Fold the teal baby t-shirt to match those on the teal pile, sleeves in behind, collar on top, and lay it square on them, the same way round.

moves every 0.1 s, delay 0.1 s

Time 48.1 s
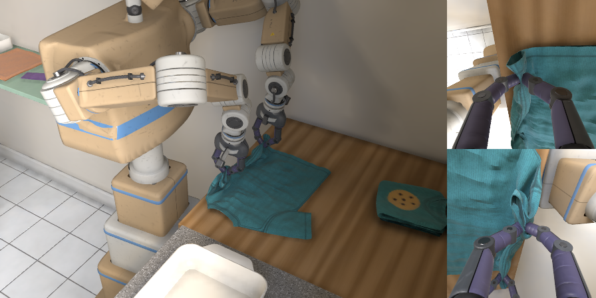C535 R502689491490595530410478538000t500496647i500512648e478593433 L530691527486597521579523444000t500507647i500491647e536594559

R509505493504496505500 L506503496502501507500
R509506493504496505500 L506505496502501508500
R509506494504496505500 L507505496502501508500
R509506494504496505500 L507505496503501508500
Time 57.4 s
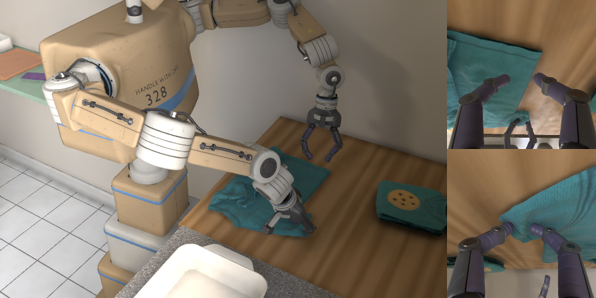C535 R546700451537587533433500575019t500482646i500518646e471611416 L566689507496598479594497467032t500525646i500476647e541601567

R495501503t500504500
R495502503t500506500i500496501
R496502504t500506500i500495500
R496502504t500505500i500495500
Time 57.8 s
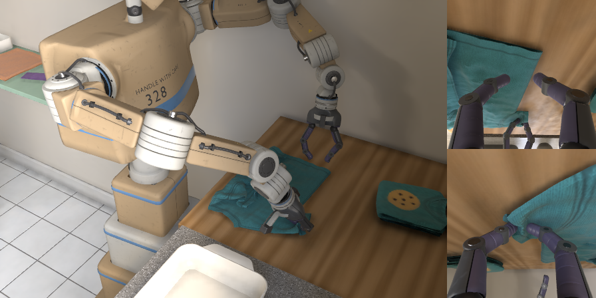C535 R545700451538587533433500575008t500488646i500513647e470611415 L566689507496598479594497467032t500525646i500476647e541601567

R496502503t500505500i500495500
R496502502t500505500i500495500
Rt500505500i500495500
Rt500503500i500494500
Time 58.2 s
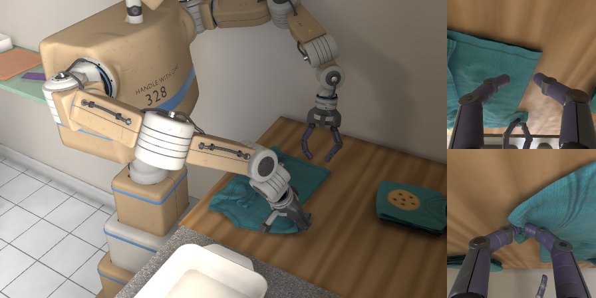C535 R544700452538587533433500575001t500492647i500510647e470611415 L566689507496598479594497467032t500525646i500476647e541601567

Rt500502499i500497499
Rt500515492i500479489
Rt500527484i500463475
Rt500535476i500453462
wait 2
R496497502498499499500
R495491504496498498500
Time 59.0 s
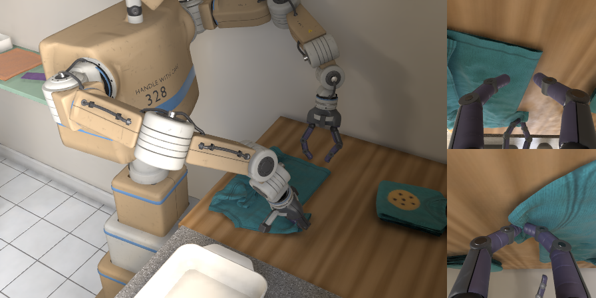C535 R544700452538587533433501574000t500493646i500509647e470611415 L566689507496598479594497467032t500525646i500476647e541601567

R495486505495498497500
R495483505495498497500
R495483505494498497500
R494484505494498497500
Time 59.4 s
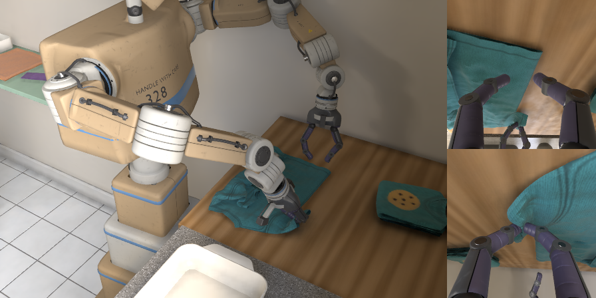C535 R543695453540587528431509572000t500493646i500509647e469605415 L566689507496598479594497467032t500525646i500476647e541601567

R492485506494498498500e501485505
R490486508493498498500e501484506
R488487510492498498500e501484507
R487487510492498497500e502486508
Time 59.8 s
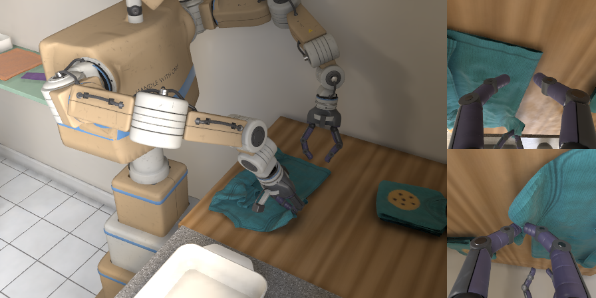C535 R539689456543588520430518569000t500493646i500509647e469598416 L566689507496598479594497467032t500525646i500476647e541601567

R488487510492498497500e502487508
R488487510493498498500e502486509
R487490511493498498500
R486493512493498498500
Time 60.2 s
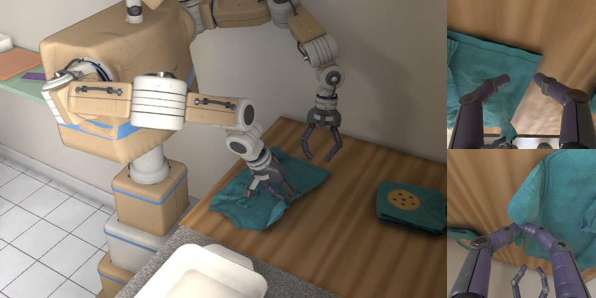C535 R535684460546588512429529564000t500493646i500509647e469591420 L566689507496598479594497467032t500525646i500476647e541601567

R485495512493498498500
R485495512493498498500
R485495512493498497500
R485495512493499498500
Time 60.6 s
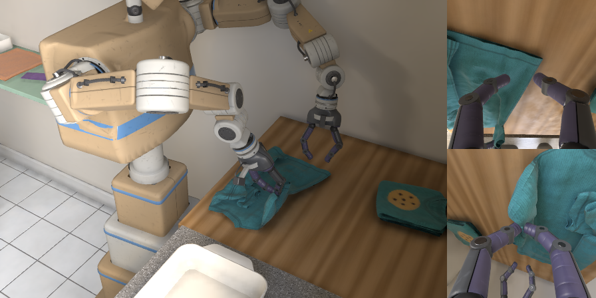C535 R529682465549587504428537558000t500493646i500509647e471587426 L566689507496598479594497467032t500525646i500476647e541601567

R490496508495500499500
hold
hold
hold
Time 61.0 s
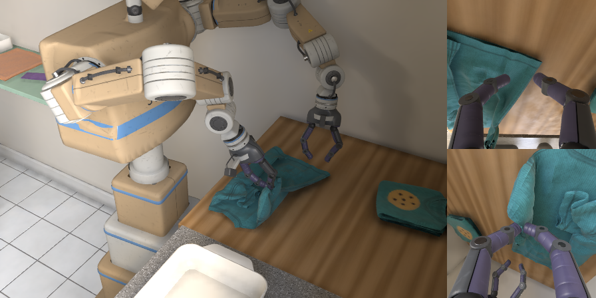C535 R526681467550587499428542556000t500493646i500509647e473586430 L566689507496598479594497467032t500525646i500476647e541601567

hold
hold
R494501504499499499500
R489502508498499499500
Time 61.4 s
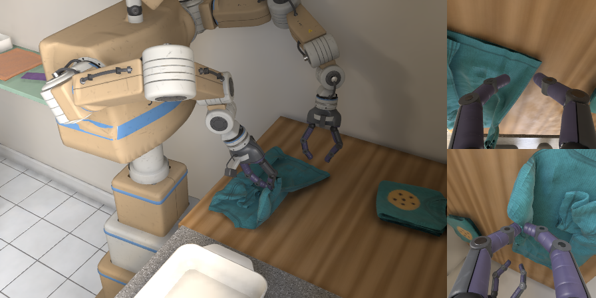C535 R525682468550586499428542555000t500493646i500509647e473586430 L566689507496598479594497467032t500525646i500476647e541601567

R487503510497499499500
R488503510497499499500
R488503509497500499500e507499519
R488503509497500499500
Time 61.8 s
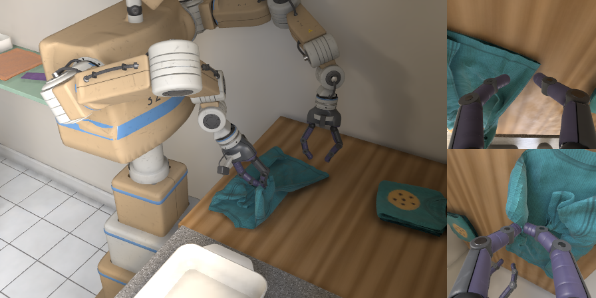C535 R521684472551586496428545553000t500493646i500509647e476585437 L566689507496598479594497467032t500525646i500476647e541601567

R489504509498499500500
R490506508
R491507507499500501500
R491507506
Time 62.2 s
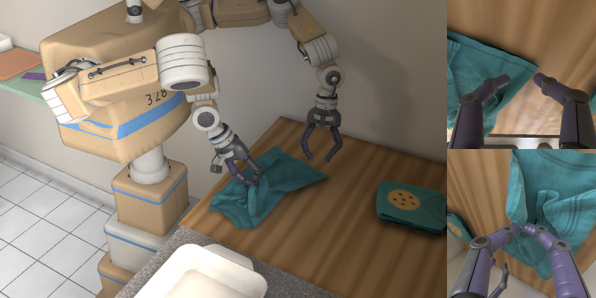C535 R517686475551586495428546551000t500493646i500509647e478586442 L566689507496598479594497467032t500525646i500476647e541601567

R490507507499500500500
R491507507499499500500
R494504504
hold
